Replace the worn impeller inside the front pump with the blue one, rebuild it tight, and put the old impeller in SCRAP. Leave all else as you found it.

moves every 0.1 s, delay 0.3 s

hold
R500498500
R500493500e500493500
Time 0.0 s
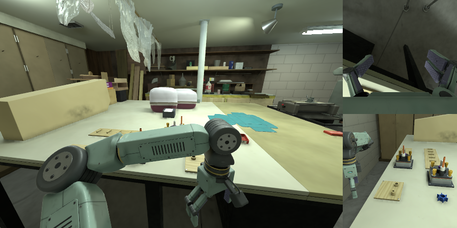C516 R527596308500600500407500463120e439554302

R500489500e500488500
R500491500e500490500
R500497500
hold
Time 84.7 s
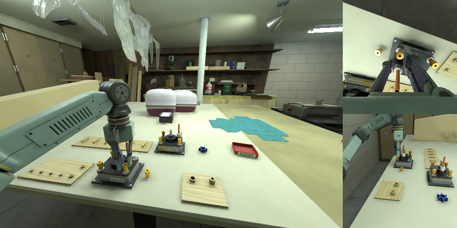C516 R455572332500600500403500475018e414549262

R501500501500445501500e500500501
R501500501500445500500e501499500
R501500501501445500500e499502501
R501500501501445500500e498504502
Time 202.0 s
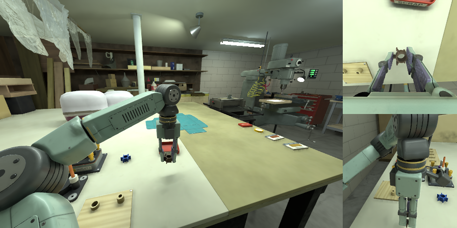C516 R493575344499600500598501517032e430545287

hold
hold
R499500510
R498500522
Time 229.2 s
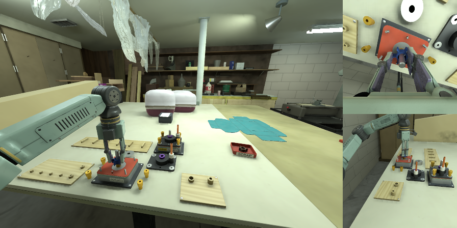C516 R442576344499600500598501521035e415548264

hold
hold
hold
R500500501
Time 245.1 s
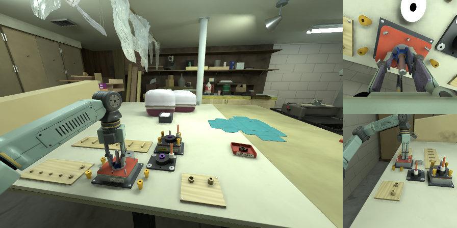C516 R442581344500600500598500521035e414550264

R500511500
R500501501
hold
hold
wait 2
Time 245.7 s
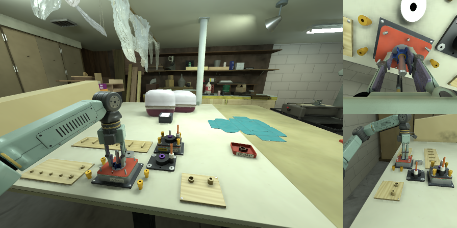C516 R442581344500600500598500521035e414550264

hold
R501501500500500500510
hold
hold
hold
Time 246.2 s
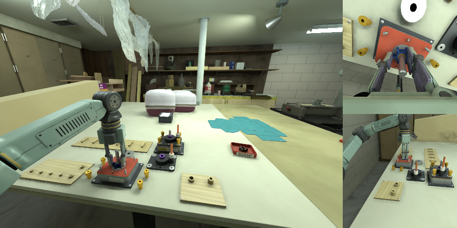C516 R442581344500600500598500521035e414550264

hold
hold
hold
hold
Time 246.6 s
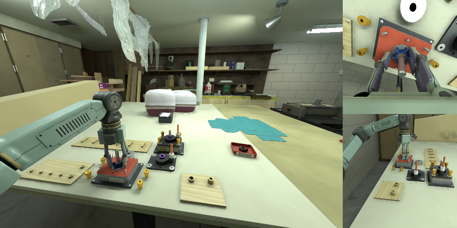C516 R442581344500600500598500521045e414550264

R500500499
R499499499
hold
R500500500
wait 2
R500496500
R500489500
R500481500
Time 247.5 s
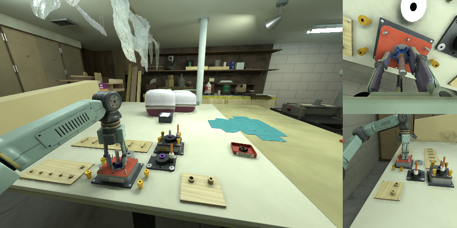C516 R442581344500600500598500521045e414550263

R500475500
R501473495
R503473489
R503478486
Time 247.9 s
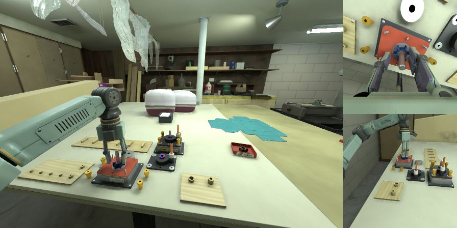C516 R442576344500600500598500521045e416548264

R502486487
R501493492
R501497497
hold
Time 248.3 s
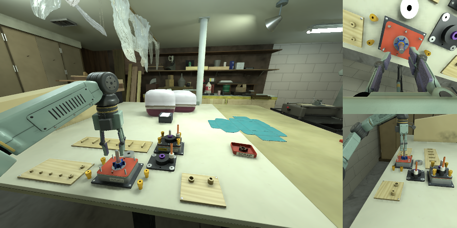C516 R443565340500600501598500521045e418543262

hold
hold
hold
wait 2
R500504507500502500520
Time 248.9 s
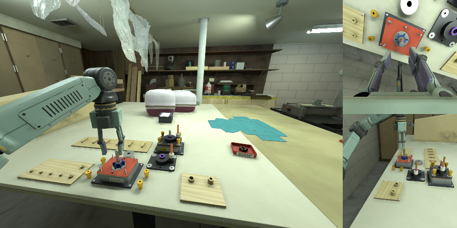C516 R443563338500600500598500521045e418542261

R500508515500505500500
R500512526500508500500
R499516534500510500500
R499518539500512500500
R500518540500513500500
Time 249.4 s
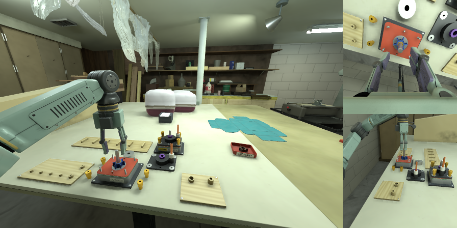C516 R443565343500600500599500515054e419543264

R500519540501512500500
R500517536501511501500
R500513528501509501500
R500508519501506500500
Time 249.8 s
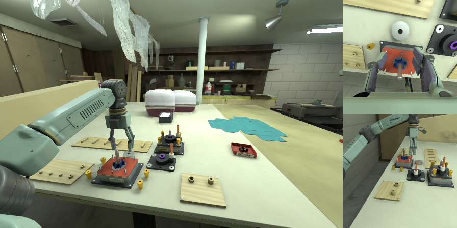C516 R443573359501600499600499497065e422548278

R499503509
hold
hold
hold
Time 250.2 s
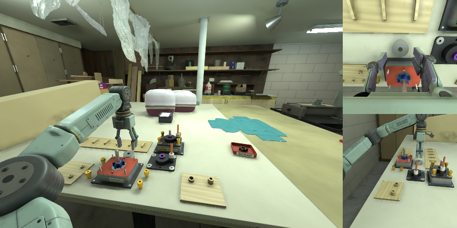C516 R443578370500600499599499486065e427551288

hold
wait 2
R501510500
R502519500
R501521500
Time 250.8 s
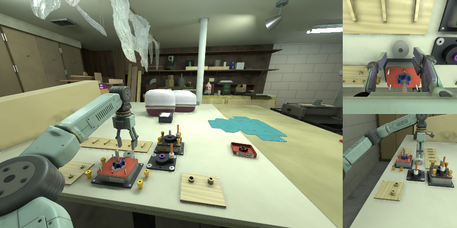C516 R443578370500600500599500486065e427552289

R500518500
R500516500
R500514500
R500509500
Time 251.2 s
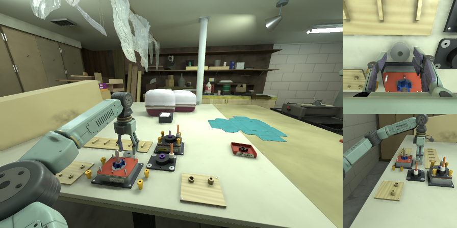C516 R443585370500600500599500486065e425554288

hold
hold
R500500500500500500476
hold
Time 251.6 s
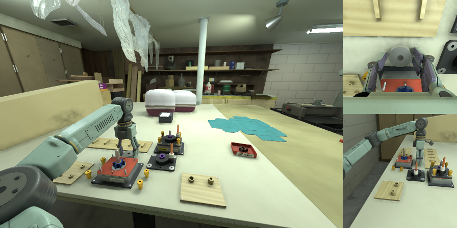C516 R443590370500600500599500486065e423557287

hold
hold
hold
hold
hold
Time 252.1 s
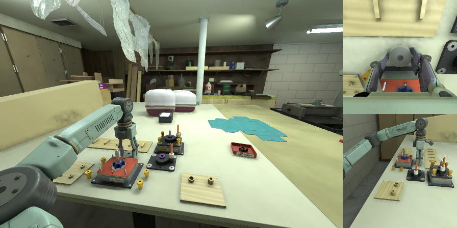C516 R443590370500600500599500486053e422557287

hold
hold
hold
R500490500
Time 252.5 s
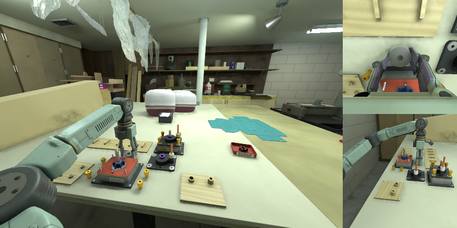C516 R443590370500600500599500486051e422557287

R500479500
R501471497
R500468492
R499467485
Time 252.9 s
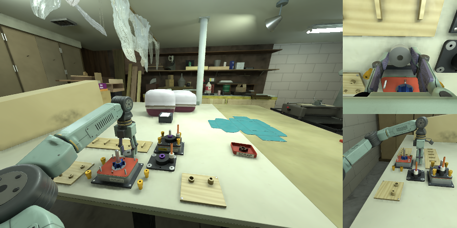C516 R443587370500600500599500486051e423556287

R499465478
R500463471
R500465467e499478475
R499473466e498479471
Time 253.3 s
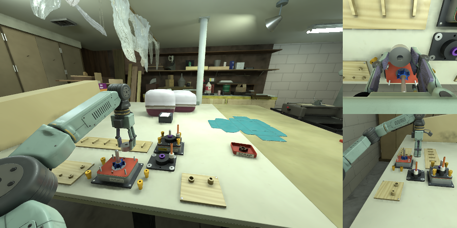C516 R443573365500600500599500486051e426550286

R499484467e495487471
R500497473e491495475
R500505480e491500481
R500505489e494502490
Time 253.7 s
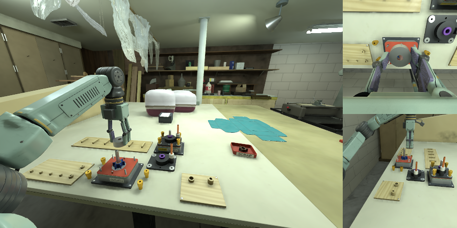C516 R443560352500600501599500486051e425541275

R500502497
hold
hold
hold
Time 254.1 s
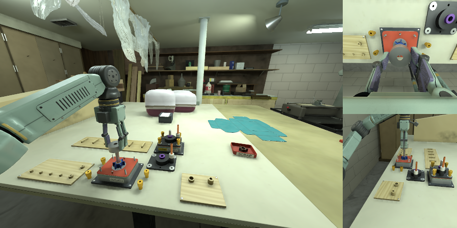C516 R443561344500600500599500486051e422541266

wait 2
R500508500
R500515500
R499515500
R500511500
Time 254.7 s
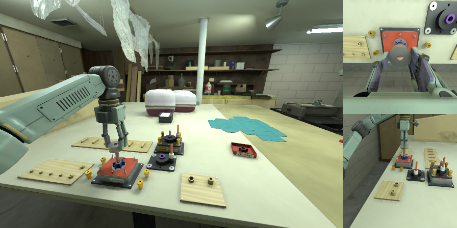C516 R443561344500600500599500486051e421541267

R500508500
R500507500
R500507500
R500508500
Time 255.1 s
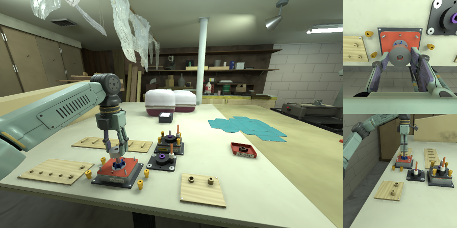C516 R443567344500600500599500486051e419543265

R500511500
R500514500
R500513501
R501509500
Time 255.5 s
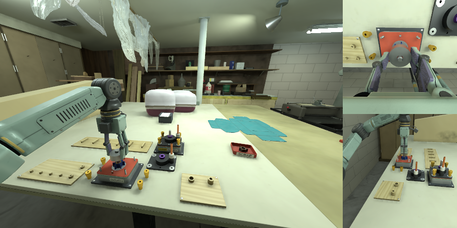C516 R443571344500600500599500486051e418545265

R501504500
R500501500
hold
hold
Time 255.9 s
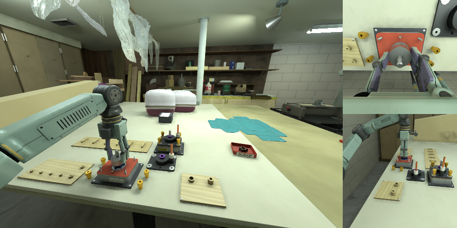C516 R443576344500600500599500486051e416547264

R500501501
R500502501
R501503501
R501504501
R500504501
R500505501
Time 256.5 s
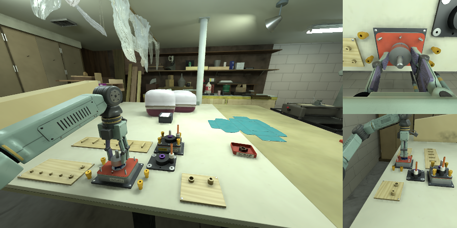C516 R443576345500600500599500486051e416547264

hold
hold
hold
R500506501
